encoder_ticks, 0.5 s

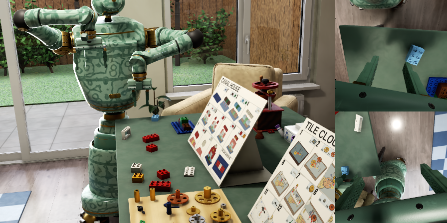R joints 131 32 -101 107 -99 107 -142, 450 -118 300, 0 0 -100, 0 -100 0, 110. L joints 105 31 -110 126 108 -88 106, 375 105 87, 0 1 -100, 26 97 0, 48. Torso joints 254. Base. Camera 2169 -178 560, -94 22 -27, 23 97 -4
3536,2417,901,3268,923,3265,432,110,3247,2400,794,3478,3277,1051,3251,48,254,0,0,2048

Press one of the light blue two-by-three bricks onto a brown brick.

3536,2420,900,3269,923,3265,430,110,3247,2397,795,3477,3278,1050,3253,48,254,7,94,1987
